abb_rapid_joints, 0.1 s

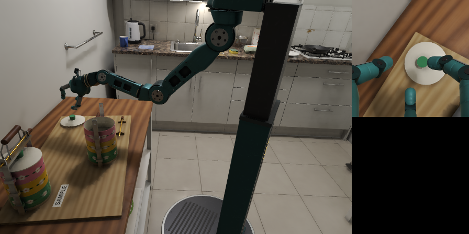R joints -14 35 70 19 -32 144, 738 174 146, 61 7 -79, -65 -54 -54, 58, tips 0 -38 153, 32 19 153, -32 19 152. Torso joints 660. Base. Camera -197 875 652, 40 -79 -48, -88 -47 5
MoveAbsJ [-14.3,35.2,69.9,18.6,-31.7,144.5], vmax, fine, tool0;
g_MoveTo 58.4;
Set_thumb [0.0,-37.9,152.9];
Set_index [32.1,18.5,152.5];
Set_middle [-32.5,18.8,152.2];
Set_torso [659.8];
Set_base [0.0,0.0,0.0];

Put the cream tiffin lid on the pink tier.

MoveAbsJ [-14.3,35.3,70.7,18.1,-32.6,145.1], vmax, fine, tool0;
g_MoveTo 59.0;
Set_thumb [0.0,-37.9,153.0];
Set_index [32.1,19.2,152.6];
Set_middle [-32.9,19.1,152.6];
Set_torso [634.1];
